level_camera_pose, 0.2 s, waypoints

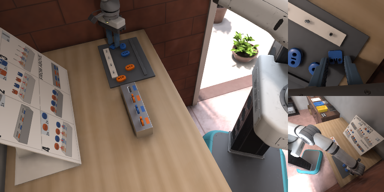R -164 634 815, -6 100 -7, -79 0 62, 29. Base. Camera 664, -4 78 63, 100 5 0
R459658454494600493421500562029 B500500500

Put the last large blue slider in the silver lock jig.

R459660454494600493422500562029
